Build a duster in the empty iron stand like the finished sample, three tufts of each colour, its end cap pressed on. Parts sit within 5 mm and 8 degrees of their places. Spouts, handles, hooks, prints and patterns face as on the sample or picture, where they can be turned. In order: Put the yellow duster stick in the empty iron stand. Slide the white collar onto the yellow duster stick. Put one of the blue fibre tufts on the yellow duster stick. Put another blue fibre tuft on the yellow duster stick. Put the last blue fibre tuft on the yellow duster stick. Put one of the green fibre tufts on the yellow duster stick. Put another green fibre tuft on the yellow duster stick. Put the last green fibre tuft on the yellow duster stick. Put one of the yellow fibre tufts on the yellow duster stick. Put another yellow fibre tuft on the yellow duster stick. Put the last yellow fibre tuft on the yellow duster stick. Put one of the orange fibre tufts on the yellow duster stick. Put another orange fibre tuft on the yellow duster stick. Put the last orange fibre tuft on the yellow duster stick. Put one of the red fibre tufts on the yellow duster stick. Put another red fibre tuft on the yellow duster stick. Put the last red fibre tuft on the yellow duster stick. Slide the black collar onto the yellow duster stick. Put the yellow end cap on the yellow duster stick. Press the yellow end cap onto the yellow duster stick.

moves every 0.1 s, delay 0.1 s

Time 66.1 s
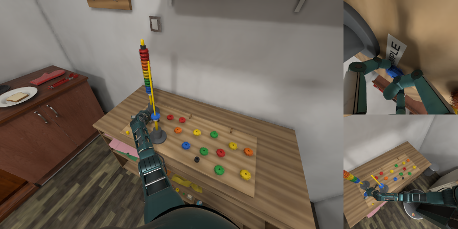C544 R447665406465578552441525423049t500468643i481489599m461523653e481621302 E523545

Rm507496500
Rt500503498m507496499
hold
hold
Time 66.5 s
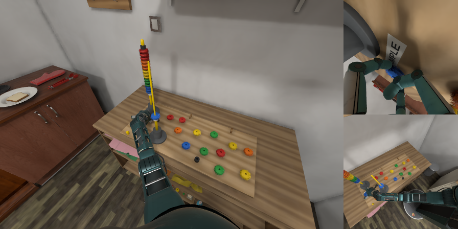C544 R446665406465578552441525423048t500469642i481489599m462522653e481621302 E523545

Rt500504498
R500500500t500505498
R500497500
R500491500e500492499
R500483500e500484499
R500476500e500479499
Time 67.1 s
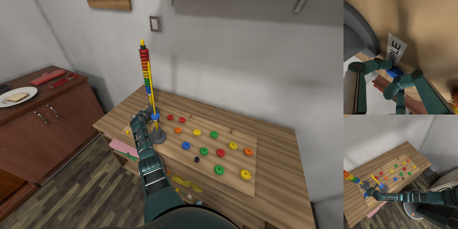C544 R447665406465578552441524423047t500470642i481489599m462522653e481621302 E523545

R500474499e500480499
R500476500e500480499
R500479500e500480500
R500480500e500480500
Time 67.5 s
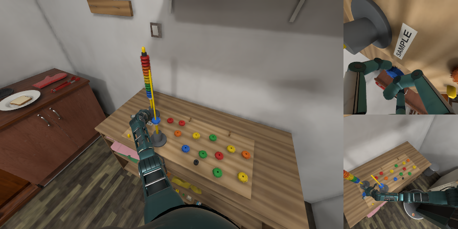C544 R446663406465578552441525423047t500470642i481489599m462522653e481621302 E523545

R500480500e500480500
R500480500e500480500
R500481500e500480500
R500480500e501480500
